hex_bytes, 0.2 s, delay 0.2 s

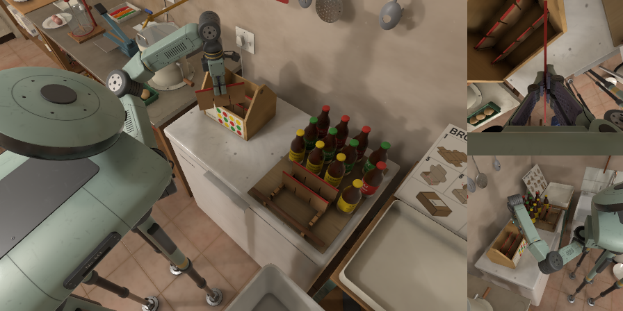R -109 683 810, 0 100 -1, 18 -1 -98, 2. Base. Camera 945, -7 81 59, 100 8 0

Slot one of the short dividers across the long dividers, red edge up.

8CA61489580E8016D4FFF800800800
